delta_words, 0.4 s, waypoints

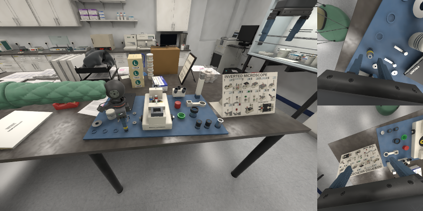R 511 40 543, 0 100 0, -100 0 -3, 110. L -198 438 429, 0 100 1, -35 0 94, 42. Base. Head -1 36. Camera 1417, 0 60 80, 100 0 0

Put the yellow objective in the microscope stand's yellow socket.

R right 0 tipaway 0 L down 42 tipaway 0 B500500500
